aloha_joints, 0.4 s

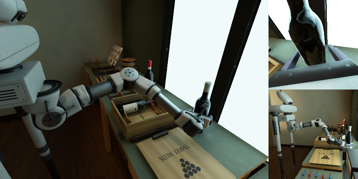R joints -18 102 119 85 149 85 -116, 962 -73 117, 81 51 -28, 54 -84 0, 98. Torso joints 553. Base. Camera 377 -508 576, 34 83 -44, 92 -38 1
[-0.308, 1.777, 2.069, 1.477, 2.592, 1.485, -2.033, 0.89, 0.553, 0.000, 0.000, 0.000]

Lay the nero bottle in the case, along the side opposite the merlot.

[-0.308, 1.777, 2.069, 1.477, 2.592, 1.485, -2.033, 0.31, 0.553, 0.000, 0.000, 0.000]
